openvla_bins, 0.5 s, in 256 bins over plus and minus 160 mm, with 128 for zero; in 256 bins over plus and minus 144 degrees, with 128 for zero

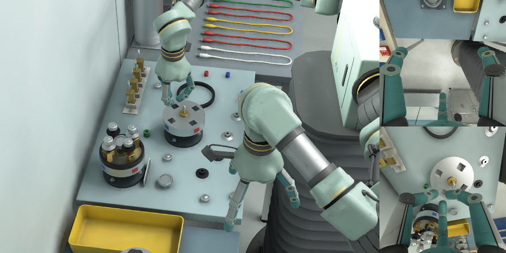R -45 -77 1684, -1 71 70, 60 57 -57, 16, tips 0 -19 144, 13 7 143, -13 7 143. L 122 139 1201, -1 72 70, -40 -64 65, 142, tips 0 82 147, 71 -41 147, -71 -41 147. Base. Camera 1266, 2 -71 -70

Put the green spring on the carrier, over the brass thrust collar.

83 164 160 128 105 106 61 128 128 128 128 128 128 128 128 128 128 128 128 128 128 128 255 128 128 128 128 128 128 128 128 128 128 128 128
